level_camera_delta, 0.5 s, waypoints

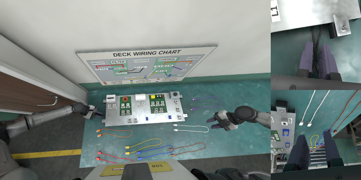R 481 611 8, -44 87 -24, 48 0 -88, 28. L -286 745 77, 62 77 -18, -27 0 -96, 14. Base. Head -4 69. Camera 767, 0 93 36, 100 0 0

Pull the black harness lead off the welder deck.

R500500500 L497500501500500500516 B500500500
